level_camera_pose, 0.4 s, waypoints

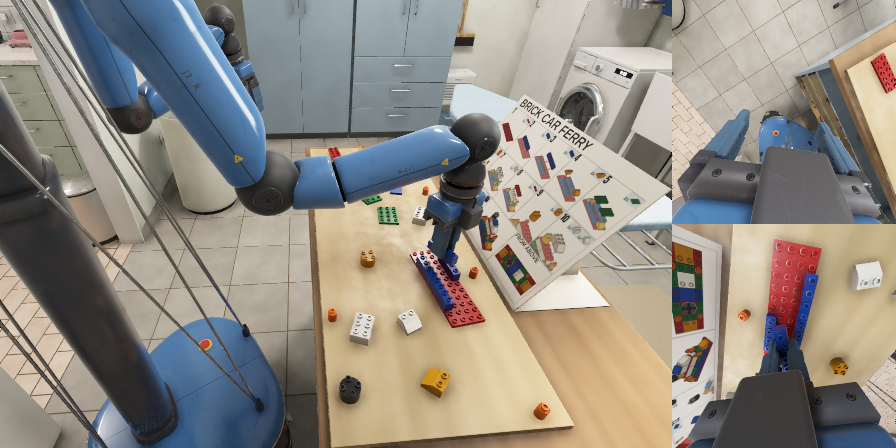R 213 449 514, -1 100 1, -84 0 -54, 14. L -257 372 1058, 14 98 16, 81 -2 -58, 94. Base. Camera 531, 1 61 79, 100 -2 0
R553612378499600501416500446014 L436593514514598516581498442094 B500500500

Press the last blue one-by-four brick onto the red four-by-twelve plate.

R563615364500600500403500477000
